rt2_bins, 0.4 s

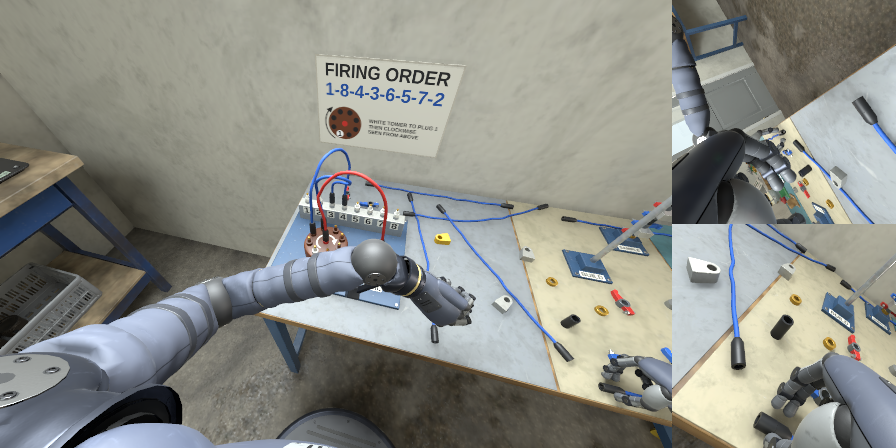R 373 -516 24, 0 8 -100, 100 -1 0, 23, tips 15 29 124, 23 67 126, 6 66 125, -10 40 66, -21 39 60. L 421 -149 162, 69 -56 -46, 72 62 31, 29, tips 15 -25 124, 24 -69 126, 6 -69 125, -10 -41 66, -22 -39 60. Base. Camera 127 19 639, 65 16 -74, 24 -97 0

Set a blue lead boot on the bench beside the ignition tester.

0 128 128 122 128 128 128 189 128 128 128 128 128 128 128 128 128 128 128 128 128 128 128 128 128 128 128 128 128 179 128 128 128 128 128 128 128 128 128 128 128 128 128 128 128 128 128 128
